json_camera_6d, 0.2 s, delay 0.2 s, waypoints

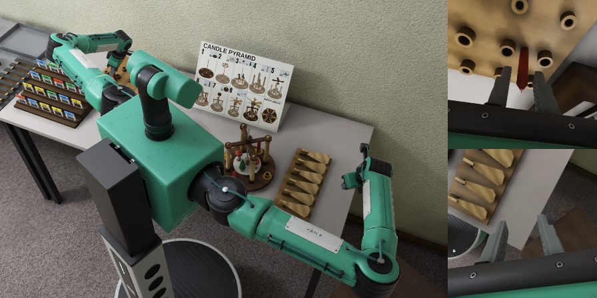R 431 121 1529, -9 27 96, 98 -17 14, 40. L -519 -365 2127, -36 52 78, -27 74 -62, 29. Base. Camera 1473, -1 -64 -77
{"right": {"position": [0.431, 0.121, 1.529], "rotation": [-0.199, -0.947, 0.251, 0.976, -0.169, 0.136], "gripper": 0.040}, "left": {"position": [-0.519, -0.365, 2.127], "rotation": [0.895, 0.427, 0.126, -0.267, 0.740, -0.617], "gripper": 0.029}, "base": [0.000, 0.000, 0.000]}

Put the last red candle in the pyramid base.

{"right": {"position": [0.431, 0.122, 1.528], "rotation": [-0.196, -0.945, 0.262, 0.977, -0.164, 0.137], "gripper": 0.040}, "left": {"position": [-0.519, -0.361, 2.131], "rotation": [0.897, 0.424, 0.122, -0.267, 0.743, -0.614], "gripper": 0.029}, "base": [0.000, 0.000, 0.000]}
